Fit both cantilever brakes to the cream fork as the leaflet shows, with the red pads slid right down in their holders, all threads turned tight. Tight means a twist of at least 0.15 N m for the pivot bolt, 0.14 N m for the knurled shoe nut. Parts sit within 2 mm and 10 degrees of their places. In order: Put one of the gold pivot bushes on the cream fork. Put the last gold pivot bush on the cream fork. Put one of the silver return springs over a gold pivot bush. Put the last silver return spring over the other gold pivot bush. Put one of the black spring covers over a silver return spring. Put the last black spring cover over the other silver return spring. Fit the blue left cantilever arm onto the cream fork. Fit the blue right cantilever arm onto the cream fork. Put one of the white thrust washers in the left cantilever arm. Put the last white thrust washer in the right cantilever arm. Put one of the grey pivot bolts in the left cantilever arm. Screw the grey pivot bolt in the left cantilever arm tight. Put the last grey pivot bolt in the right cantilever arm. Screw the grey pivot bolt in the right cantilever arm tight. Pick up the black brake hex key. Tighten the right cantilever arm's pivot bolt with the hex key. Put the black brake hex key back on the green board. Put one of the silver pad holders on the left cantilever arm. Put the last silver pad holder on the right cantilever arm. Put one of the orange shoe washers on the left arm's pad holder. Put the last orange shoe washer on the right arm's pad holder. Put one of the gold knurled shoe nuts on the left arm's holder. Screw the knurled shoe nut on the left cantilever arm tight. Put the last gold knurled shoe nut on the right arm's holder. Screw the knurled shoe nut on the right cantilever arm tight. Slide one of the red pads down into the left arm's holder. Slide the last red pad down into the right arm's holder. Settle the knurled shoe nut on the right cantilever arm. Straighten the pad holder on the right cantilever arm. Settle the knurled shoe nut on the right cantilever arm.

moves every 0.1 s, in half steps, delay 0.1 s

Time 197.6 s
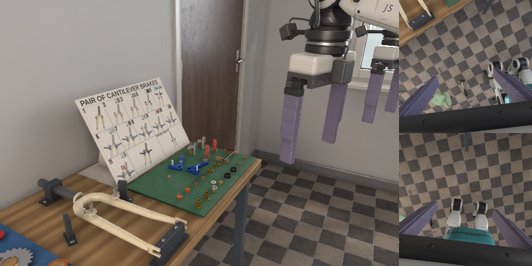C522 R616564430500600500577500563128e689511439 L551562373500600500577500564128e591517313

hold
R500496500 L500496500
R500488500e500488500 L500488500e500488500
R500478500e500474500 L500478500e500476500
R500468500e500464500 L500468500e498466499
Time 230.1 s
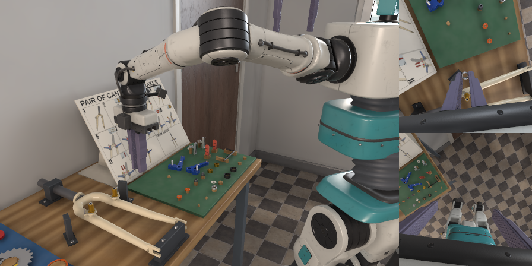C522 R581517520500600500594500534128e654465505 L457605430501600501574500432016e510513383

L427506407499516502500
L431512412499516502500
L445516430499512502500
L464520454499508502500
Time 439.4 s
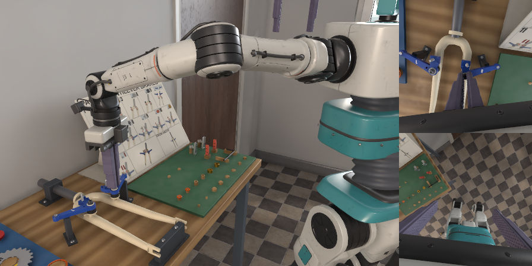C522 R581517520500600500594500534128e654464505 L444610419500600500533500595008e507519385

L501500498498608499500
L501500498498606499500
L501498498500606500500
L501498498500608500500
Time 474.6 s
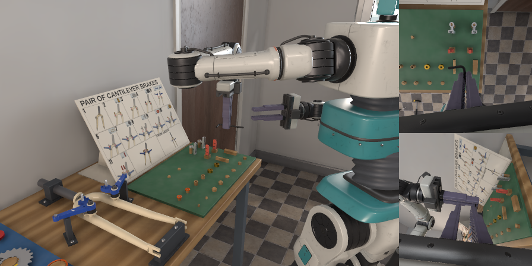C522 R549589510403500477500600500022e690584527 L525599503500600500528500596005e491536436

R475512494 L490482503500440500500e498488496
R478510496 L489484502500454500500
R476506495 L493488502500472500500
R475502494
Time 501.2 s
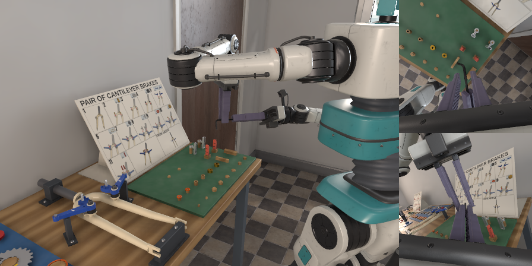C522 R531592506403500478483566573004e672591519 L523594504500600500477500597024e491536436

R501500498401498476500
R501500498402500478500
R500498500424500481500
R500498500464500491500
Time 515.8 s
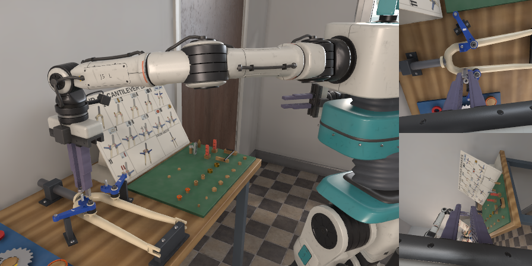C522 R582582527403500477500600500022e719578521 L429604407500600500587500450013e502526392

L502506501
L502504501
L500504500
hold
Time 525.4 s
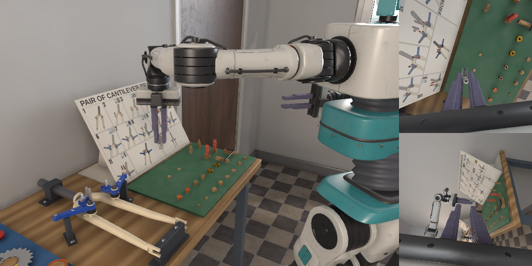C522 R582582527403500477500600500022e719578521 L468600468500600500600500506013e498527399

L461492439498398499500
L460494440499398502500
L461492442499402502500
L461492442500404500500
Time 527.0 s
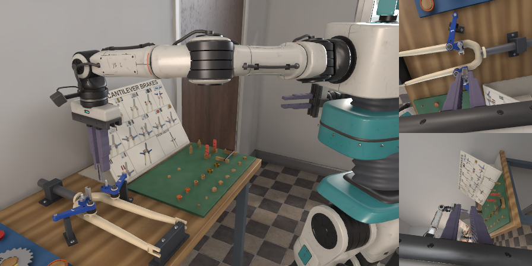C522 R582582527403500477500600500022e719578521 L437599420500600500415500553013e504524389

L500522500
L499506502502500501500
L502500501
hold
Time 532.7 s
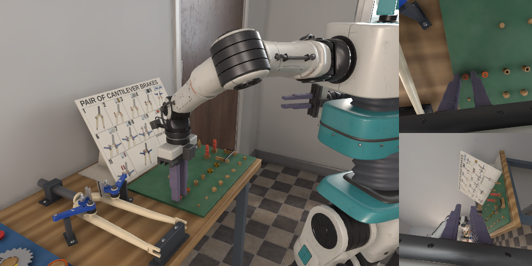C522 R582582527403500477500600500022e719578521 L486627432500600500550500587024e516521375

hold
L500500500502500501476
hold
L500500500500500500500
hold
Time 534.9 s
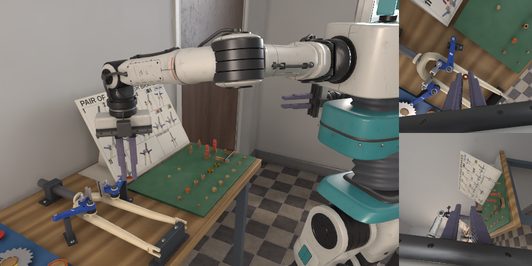C522 R582582527403500477500600500022e719578521 L452603416501600501599499514014e516522375

L396498453498576503500
L408508457499566504500
L434522469499552504500
L459526482498536503500
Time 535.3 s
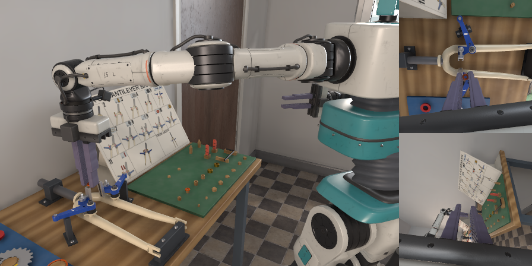C522 R582582527403500477500600500022e719578521 L432603407501600501592499461014e505526388

L480516493498518503500
hold
hold
hold
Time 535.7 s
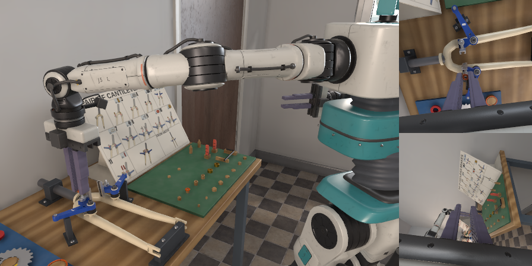C522 R582582527403500477500600500022e719578521 L428605405500600500587500450014e501527393

L500502500
L500506500
L500508500
L500506500
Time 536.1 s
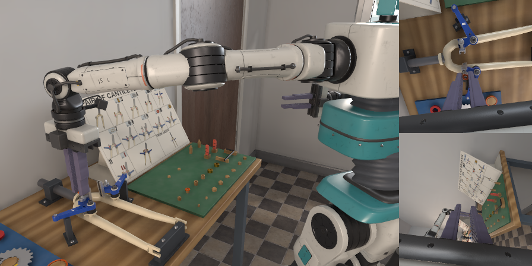C522 R582582527403500477500600500022e719578521 L428607405500600500587500450014e501527393

L500504500
L500504500
L500504500
L500504500
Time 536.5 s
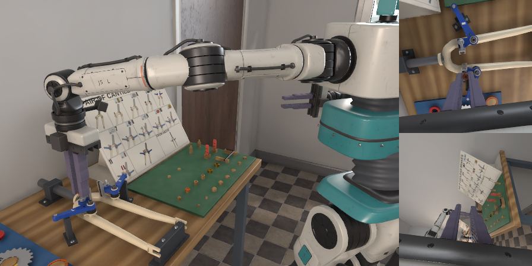C522 R582582527403500477500600500022e719578521 L428607405500600500587500450014e501527393

L500504500
L500506500
L500510500
L500512500
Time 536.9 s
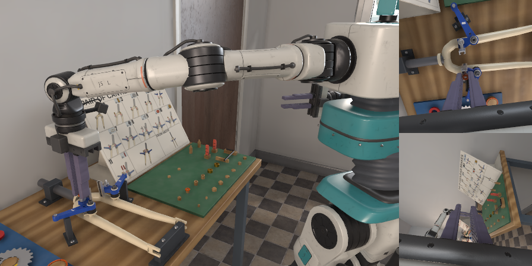C522 R582582527403500477500600500022e719578521 L428609405500600500587500451014e501528393

L500510500
hold
hold
hold
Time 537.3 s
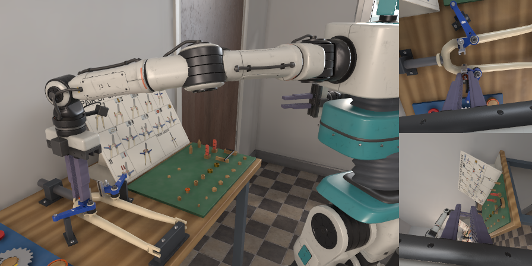C522 R582582527403500477500600500022e719578521 L428610405500600500587500451014e501528393

L500500500500500500510
hold
hold
hold
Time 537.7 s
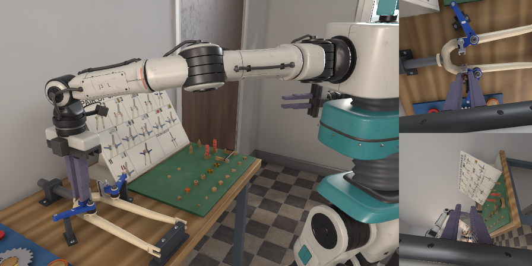C522 R582582527403500477500600500022e719578521 L428610405500600500587500451014e501528393

hold
hold
L500496500
L500480500
L511466506500498500500
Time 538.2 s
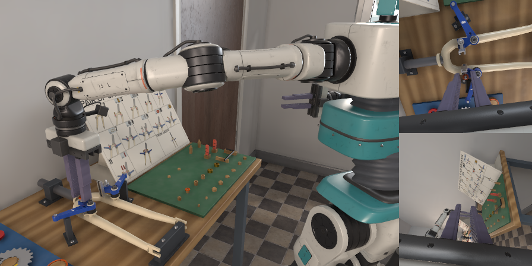C522 R582582527403500477500600500022e719578521 L428610405500600500587500451024e501528393

L536464519498488499500
L561472535498474499500
L588484550500458500500e549488437
L606496558503442500500
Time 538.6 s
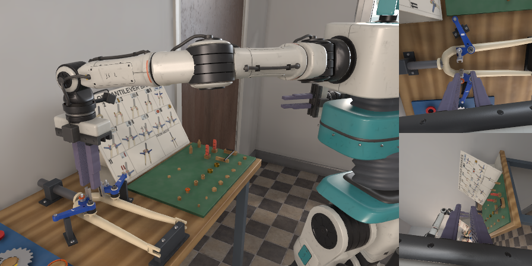C522 R582582527403500477500600500022e719578521 L435603409500600499591500459024e506525386

L613508563501432498500
L613516563501424498500
L611524562502420497500
L609532561502418497500e515496486
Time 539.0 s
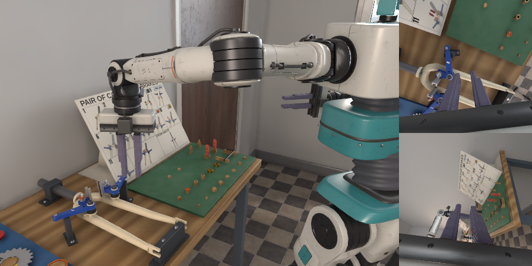C522 R582582527403500477500600500022e719578521 L459604423498600499600502508024e516521375

L608540560502420497500
L602548558501424498500
L588558550501430498500
L567560537502440497500
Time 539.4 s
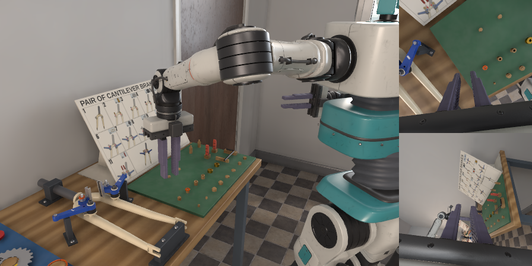C522 R582582527403500477500600500022e719578520 L485614437499600499573502568024e516520375

L537550520502456497500e483514517
L516534509501472498500
L505516504501486498500
hold
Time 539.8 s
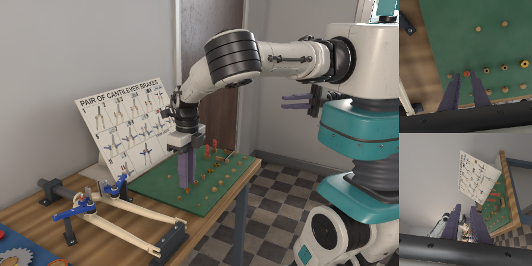C522 R582582527403500477500600500022e719578521 L492623441500600500550500586024e513522378

L498500499500500500500
hold
L500500500
hold
L502506501
L502510501
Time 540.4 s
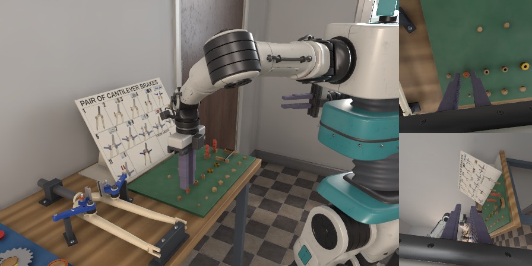C522 R582582527403500477500600500022e719578521 L492623441500600500550500587024e513522378

L499512502
L499512502
L500510500
L500508500
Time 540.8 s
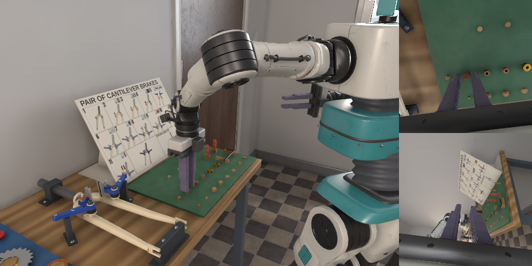C522 R582582527403500477500600500022e719578521 L492626441500600500550500587024e512522379

L499506502
hold
L500500500
hold
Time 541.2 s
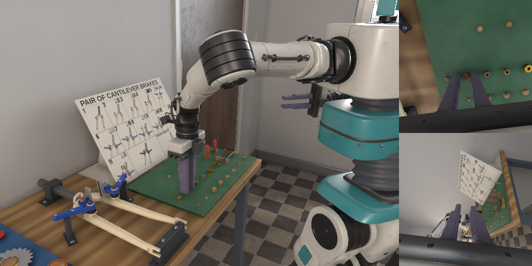C522 R582582527403500477500600500022e719578521 L492627441500600500550500587024e512522379

L500500500500500500476
L500500500
hold
hold
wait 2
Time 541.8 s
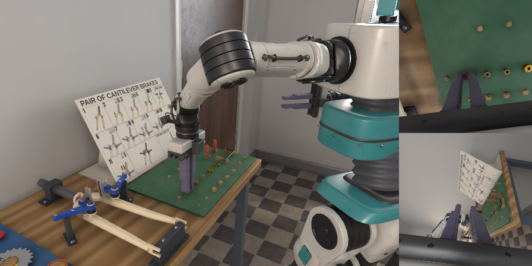C522 R582582527403500477500600500022e719578521 L492627441500600500550500587014e512522379

L500496500
L498486499500498500500
L492472497500490500500
L472456491500472500500
L449448482500450500500e517502480
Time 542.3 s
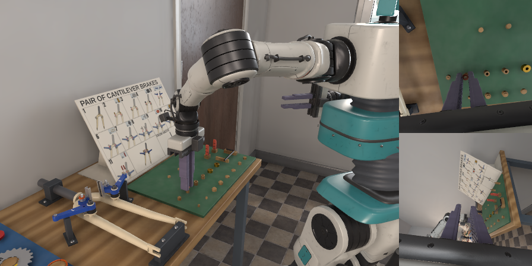C522 R582582527403500477500600500022e719578521 L491623441500600500544500590014e514521377

L423448473500434500500e511508488
L406452466500424500500e500504500
L399458462500416500500e492504507
L393462463500412500500e483502517
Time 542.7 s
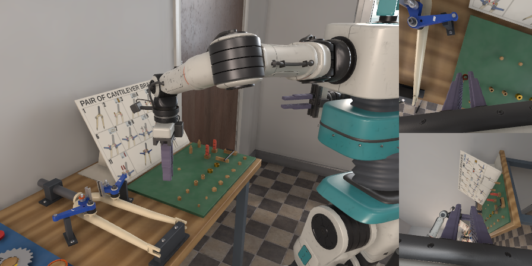C522 R582582527403500477500600500022e719578521 L473611434500600500493500600014e514522376

L391470462499414502500e473510527
L396476463499418502500
L402484465499424502500
L415492470499434502500
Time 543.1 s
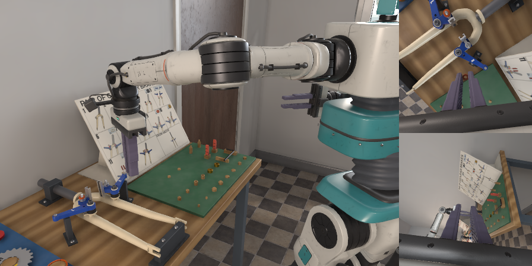C522 R582582527403500477500600500022e719578520 L449605426501600501433500574014e508524384

L441506479498454503500
L465512487498472503500
L485508494
L497504498499498502500
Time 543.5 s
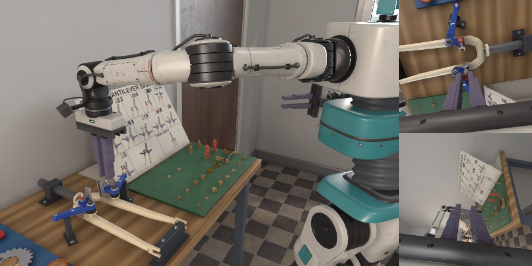C522 R582582527403500477500600500022e719578520 L438605422501600500414500551014e504525388

hold
L500500500
hold
L499504502
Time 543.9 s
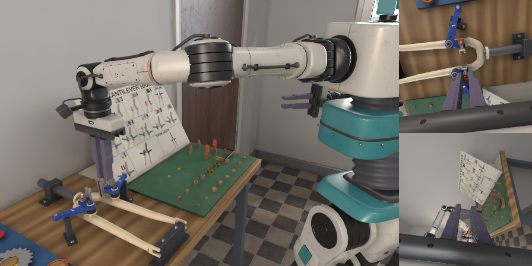C522 R582582527403500477500600500022e719578520 L438606422500600500413500550014e504525388

L499508502
L500508500
hold
L501504498
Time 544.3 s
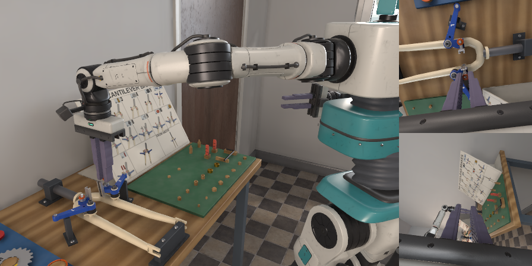C522 R582582527403500477500600500022e719578520 L438607422500600500413500550014e504525389

L500504500
L500504500
L500504500
L500506500
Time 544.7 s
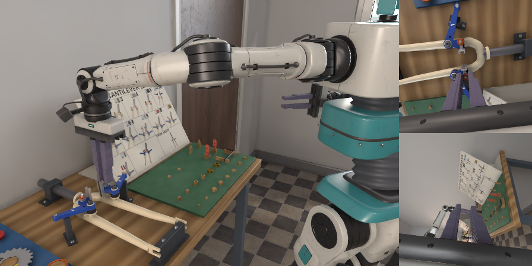C522 R582582527403500477500600500022e719578520 L438608422500600500413500550014e504525389

L500510500
L500510500
L500508500
L500506500
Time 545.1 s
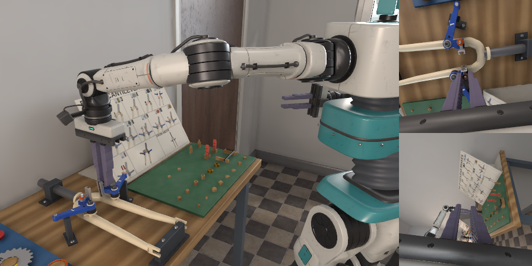C522 R582582527403500477500600500022e719578520 L438610422500600500413500550014e504525389

hold
hold
L500500500500500500511
hold
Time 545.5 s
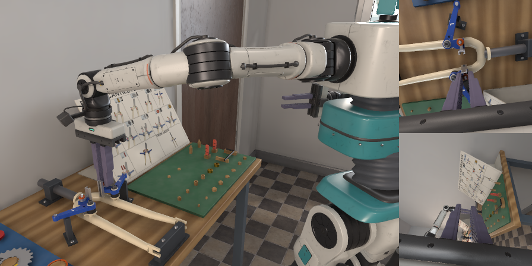C522 R582582527403500477500600500022e719578520 L438610422500600500413500550014e503525389

hold
hold
hold
hold
L500496500
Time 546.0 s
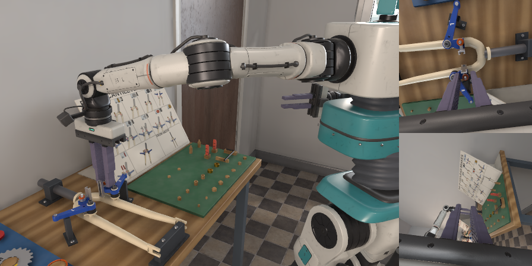C522 R582582527403500477500600500022e719578520 L438610422500600500413500550025e503525389

L500480500
L506470505500504500500
L526472519500516500500
L549482534500530500500
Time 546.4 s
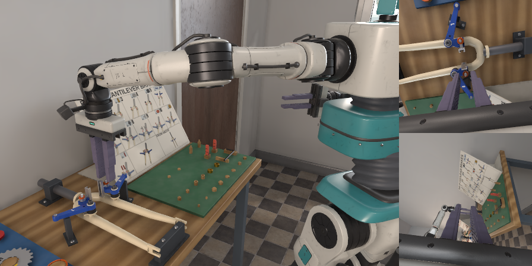C522 R582582527403500477500600500022e719578520 L440605424500600500416500555025e505524387

L574494552500542500500e520498473
L591504565501550498500
L599512571501556498500
L601518569498560499500
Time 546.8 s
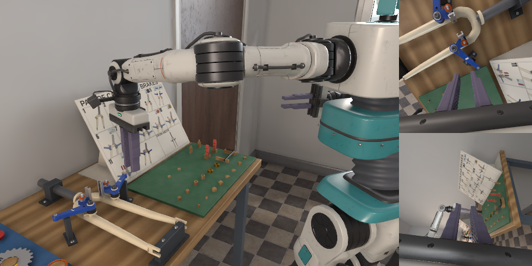C522 R582582527403500477500600500022e719578520 L459605437499600500442499581025e509523382

L601522569500564497500
L599524571501566498500e491506513
L601528569501566498500e483510523
L601528569501564498500e476510532
